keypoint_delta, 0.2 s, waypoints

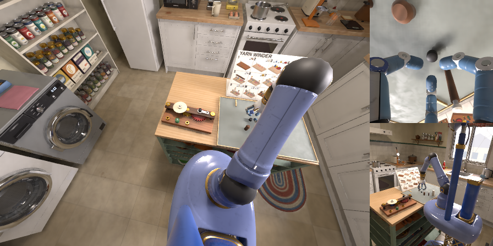R 437 662 424, 0 100 0, 0 0 100, 29, tips 0 -22 133, 19 11 133, -19 11 133. Base. Camera 712, 0 87 50, 100 0 0

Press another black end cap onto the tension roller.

R499518501500500496500500505t500500500i501500500m500500500 B500500500
